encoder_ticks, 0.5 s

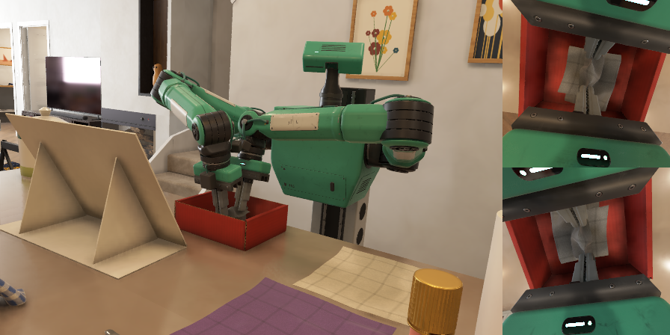R joints 112 15 -111 84 -56 83 62, 579 -18 977, -21 1 -98, 1 100 1, 2. L joints 106 17 -97 111 89 -84 93, 505 -18 976, 25 1 -97, -1 -100 -1, 2. Torso joints 553. Base. Camera 1337 578 1286, -81 -55 -20, -57 82 6
3320,2219,785,3006,1410,2996,2752,2,3259,2243,947,3313,3066,1093,3108,2,553,0,0,2048

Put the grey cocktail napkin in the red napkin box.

3305,2207,780,3003,1401,2980,2758,0,3252,2257,928,3327,3050,1109,3111,0,552,0,0,2048
